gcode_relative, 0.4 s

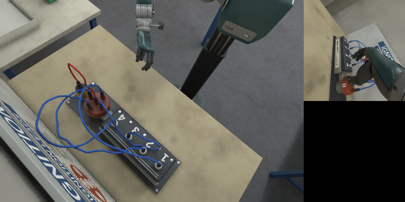R 339 -301 242, 57 -4 -82, 54 77 34, 62, tips 15 9 124, 24 86 125, 6 85 125, -10 40 66, -22 39 59. Base. Camera 806 -97 930, -42 -10 -90, -45 88 12

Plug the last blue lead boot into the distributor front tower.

G91 G1 X-1.2 Y0.3 Z0.1 A0.0 B0.0 C0.0 S62.0
